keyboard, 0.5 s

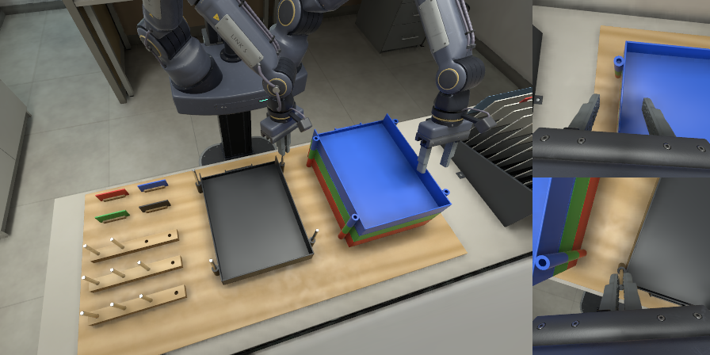R 66 623 479, 11 98 -13, -76 0 -65, 6. L 446 578 402, 12 91 -40, -96 0 -28, 60. Base. Camera 749, 2 85 52, 100 -3 0

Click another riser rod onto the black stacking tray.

R> f20 x6
